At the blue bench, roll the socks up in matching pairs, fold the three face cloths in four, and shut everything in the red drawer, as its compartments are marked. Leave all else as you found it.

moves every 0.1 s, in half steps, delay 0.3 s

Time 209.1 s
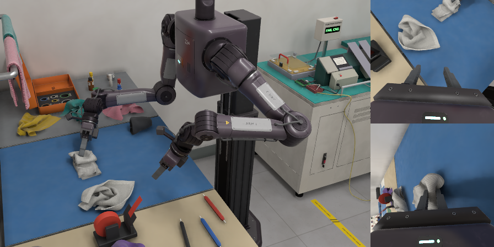C530 R397735590484567427478570568019e478699667 L479714538446582519534500594059e589666532

hold
R499500502500500500496
hold
R501502503500500500497
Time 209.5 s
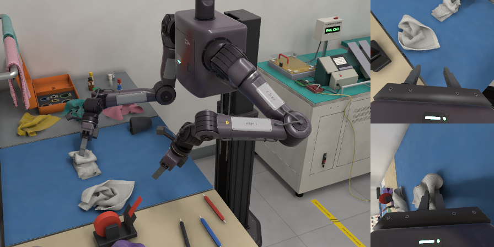C530 R397735590484567427478570568013e478699667 L479714538446582519534500594059e589666532

R500502504500500500497
R500502504500500500504
hold
hold
hold
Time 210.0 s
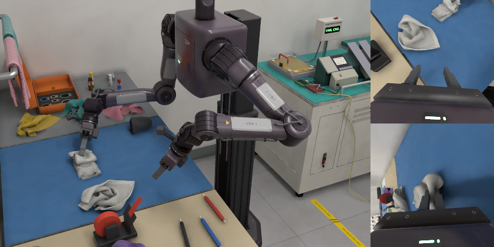C530 R397735590484566427478570568012e478699667 L479714538446582519534500594059e589666532

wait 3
R494500522504500502500
R488496539505500503500
R486494544506500501500
R487492538506500501500
R491490524514500504500
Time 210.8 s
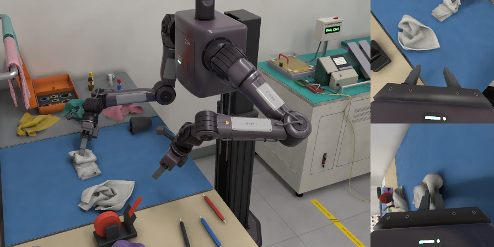C530 R396734593484567427477569569011e478699668 L479714538446582519534500594059e589666532

R498488508521500508500
R502486501524500509500
R504484497524500509500
R504482497524500509500
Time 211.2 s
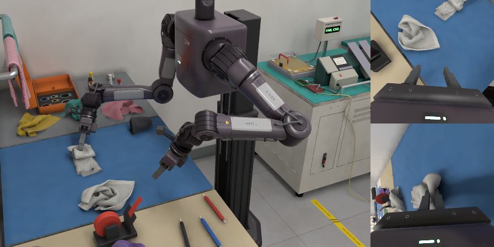C530 R394733599482572433476563574011e475699670 L479714538446582519534500594059e589666532

R504482497525498507500
R504486495525498507504
R504488495526496510500
R504488495528496511500
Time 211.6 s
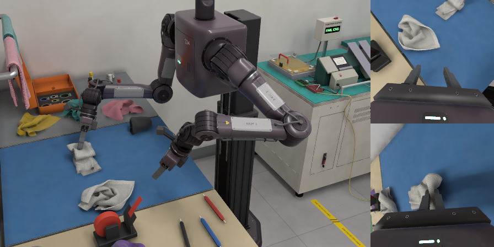C530 R394729598477582448472546584011e473698669 L479714538446582519534500594059e589666532

R507488494528496511500
R506488492528496511500
R506490492528496511500
R506492492528498511500
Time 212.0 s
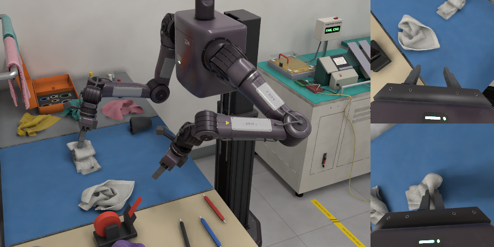C530 R395727597472590465467525591010e469697667 L479714538446582519534500594059e589666532

R508492493528498511500
R509492491529496509500
R508494488527496508500
R507496490526496510500
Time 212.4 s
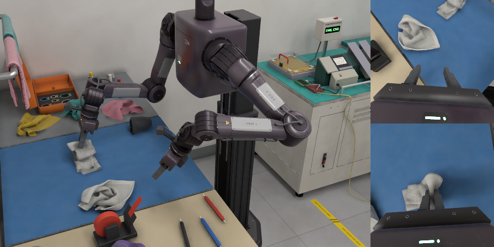C530 R396725594465592485464502593010e464695664 L479714538446582519534500594059e589666532

R506500492527496513500
R508500493529496514500
R508500493527496513504
R508502488527496513500
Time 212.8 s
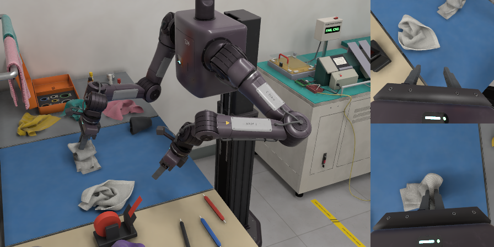C530 R398724591458591503462480590010e459692660 L479714538446582519534500594059e589666532

R508502488527496513500
R510502489527494513500
R510504489527494513500
R510508487527496513500
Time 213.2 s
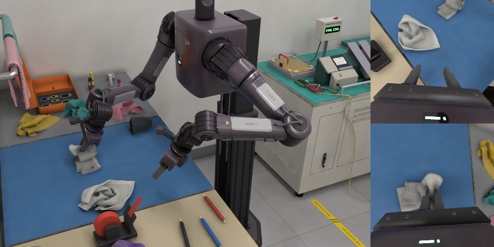C530 R399725589449583521463457582009e454688655 L479714538446582519534500594059e589666532

R510512487527496513500
R511514485526494515500
R510514487526494515500
R508510488516498508500
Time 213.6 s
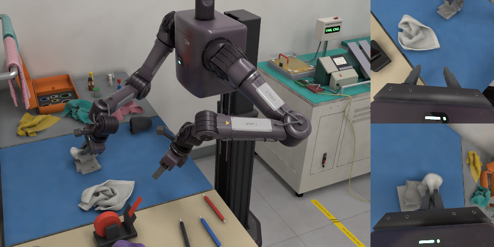C530 R401727586440572535465437569009e451683647 L479714538446582519534500594059e589666532

R508508488
R510506489500498500500
R508506493
hold
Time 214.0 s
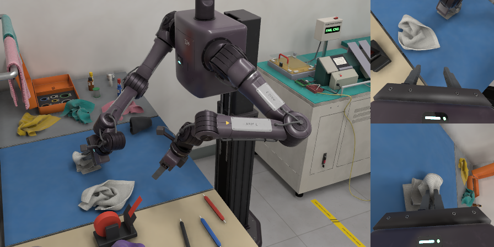C530 R403729582434561544469424558009e450678640 L479714538446582519534500594059e589666532

R503500499
hold
hold
hold
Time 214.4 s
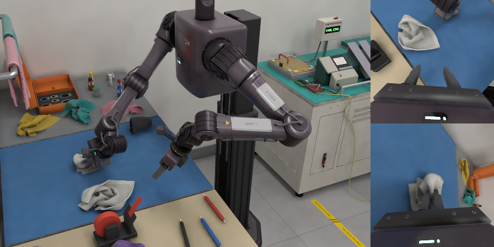C530 R404731580433560544469424557009e451678639 L479714538446582519534500594059e589666532

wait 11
R504498495
R507500490498500499510
R505498494498500499505
R502496501500500500511
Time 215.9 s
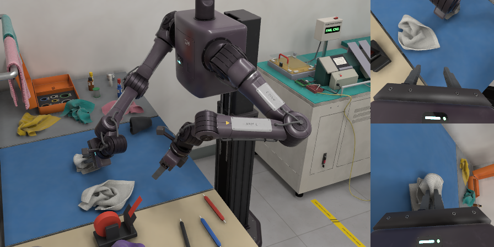C530 R404731580433561544469424557009e451677638 L479714538446582519534500594059e589666532

R499494506
R498494508500500500511
R499494506
R500494504498500499503
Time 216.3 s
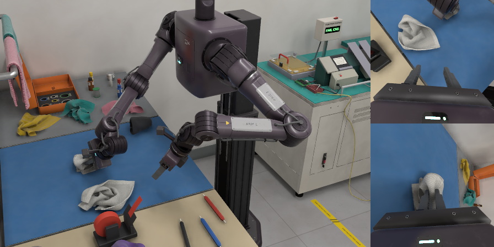C530 R405730579434561543468425558014e451677637 L479714538446582519534500594059e589666532

R504490497491500496500
R507486490484500492500
R511484485480500491500
R511480485479498488515
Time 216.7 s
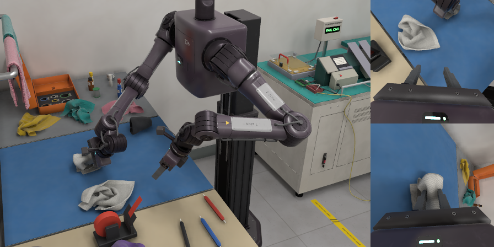C530 R404729579435563542467427560028e451678639 L479714538446582519534500594059e589666532

R509472491477498487500
R505462498473500487515e516520518
R505456503470500488500e522524519
R505452504470498488514
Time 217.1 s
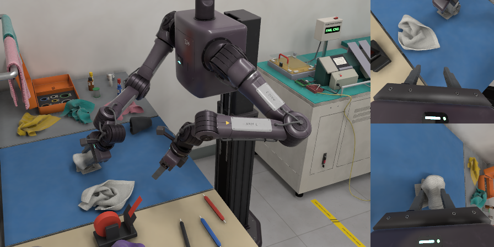C530 R406726576440573532461438569043e452680642 L479714538446582519534500594059e589666532

R501458507473498487500
R500468509473500487515
R499480515468500487500
R495490524467498486516
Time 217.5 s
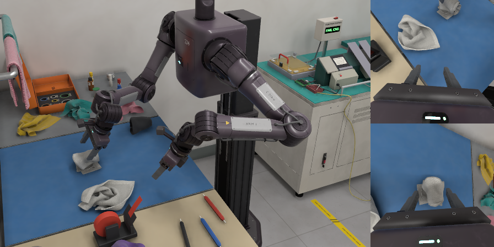C530 R407715576448585511455462581070e458687647 L479714538446582519534500594059e589666532

R493494530467500486500
R493496528470500488500
R497498516481500493500
R500498504494500499500
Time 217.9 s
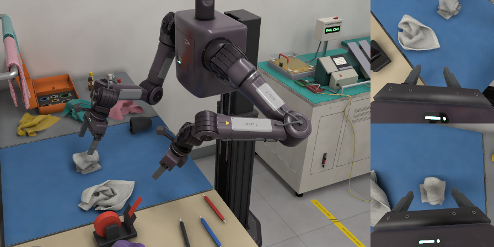C530 R406712580458590489452488587100e466693654 L479714538446582519534500594059e589666532

hold
hold
R497506507489500495497
R492514512476500489500
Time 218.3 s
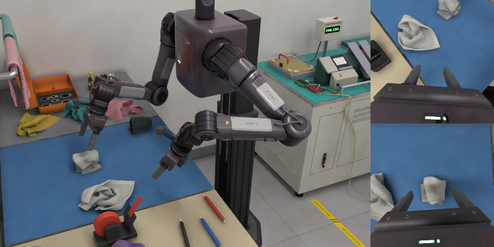C530 R406712582460590481452497588100e469695656 L479714538446582519534500594059e589666532

R488522516471500486500
R485524517471498486500
R483526516473498487497e506506520
R486526516473500487500
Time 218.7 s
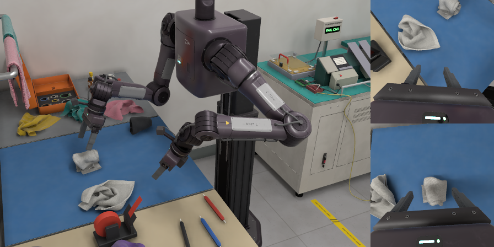C530 R404715584466589469452512587097e472697659 L479714538446582519534500594059e589666532

R490524513473500487497
R495524506474500490500
R499526502482500491500
R502526501491500496500
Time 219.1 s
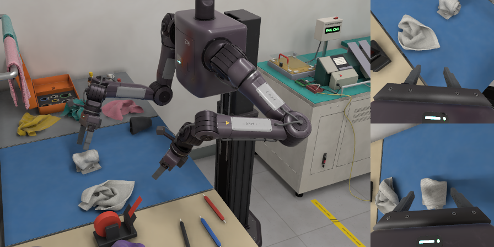C530 R401720586474584452454532582091e474698662 L479714538446582519534500594059e589666532

R503526499495500497500
R504526497496500498500
R504522495496500498503
R508518493493500497497
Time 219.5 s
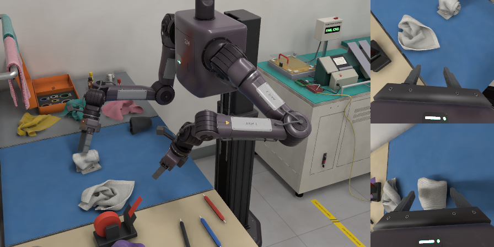C530 R400727586479579442456545578091e477699666 L479714538446582519534500594059e589666532

R510510487484500492500
R511506485477500487497
R510510487481498489500
R510518487488498492500
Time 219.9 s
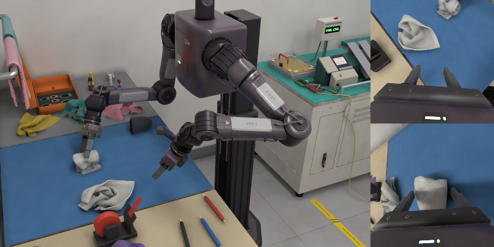C530 R401731584481576437457551575094e478699667 L479714538446582519534500594059e589666532

R507520490492498494497
R506526492493498492500
R506528492493498492500
R506530492493498492500
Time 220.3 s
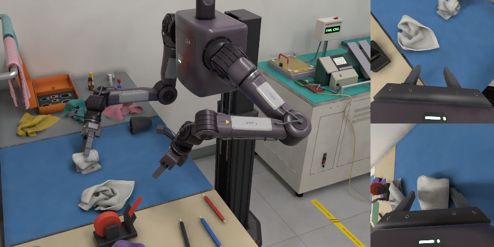C530 R402730585483571432459558571090e479699667 L480714539446582519534500594059e589666532

R508528488493498492497
hold
R509526485493496492497
hold
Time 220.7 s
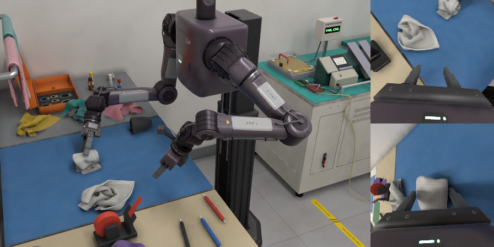C530 R401731586483571431460559570081e479699667 L480714539446582519534500594059e589666532

R510524483493496492497
hold
R513522482493496492497
hold
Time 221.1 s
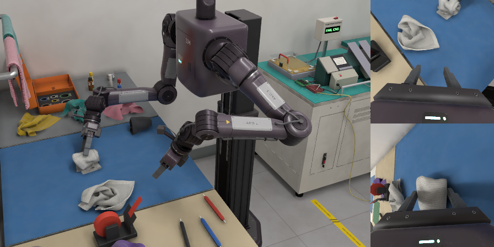C530 R401731586483571432460558571075e478699667 L480714539446582519534500594059e589666532

R514520480492496494497
hold
R512518479492496494497
hold
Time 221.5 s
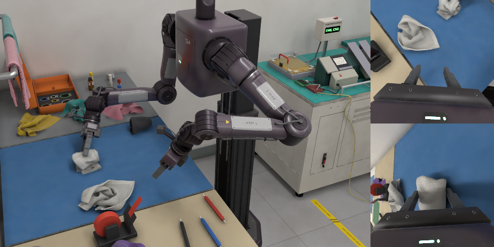C530 R401732586483571432460558571069e478699667 L479714539446582519534500594059e589666532

R511516481492498494497
hold
R510516483494496495497
hold
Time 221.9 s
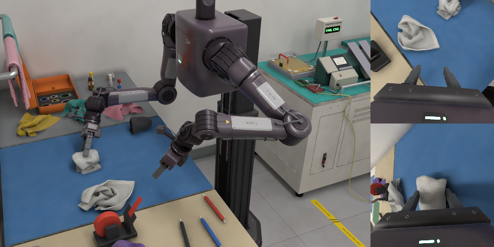C530 R401732586484571431460559570064e479699667 L479714539446582519534500594059e589666532

R508514484494498495497
hold
R508512484493498497497
hold
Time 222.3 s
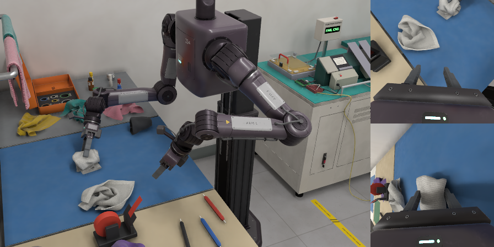C530 R401732585485571431461560570058e478699667 L479714539446582519534500594059e589666532

R507512486495496497497
hold
R505510489496498498497
hold
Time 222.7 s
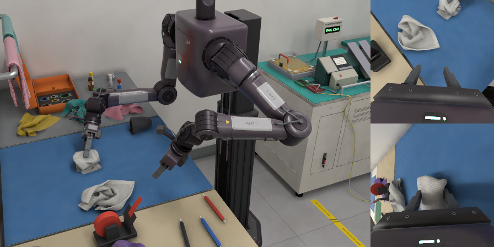C530 R402733585485570430461561569052e479699667 L479714539446582519534500594059e589666532

R502508490496498498497
hold
R502506492496500500497
hold
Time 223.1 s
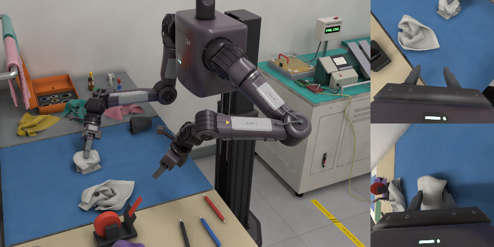C530 R402733585486570430461561569046e478699666 L479714538446582519534500594059e589666532

R503504495496498498497
hold
R500502496497500501497
R500502496497500501500
